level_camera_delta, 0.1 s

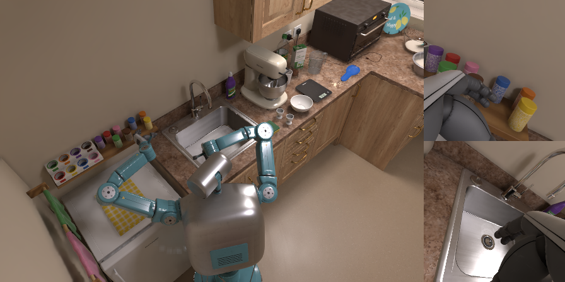R -111 1325 1046, 0 100 0, -19 0 98, 96, tips 15 -12 123, 21 106 124, 4 106 125. L -441 1233 1159, 26 44 86, 96 0 -29, 84, tips 15 3 124, 21 -96 126, 4 -96 125. Base. Camera 2399, -5 75 66, 100 6 0

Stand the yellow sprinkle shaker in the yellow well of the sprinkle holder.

R500500500 L493499522496492501487t500491500i500506500m500504500 B500500500
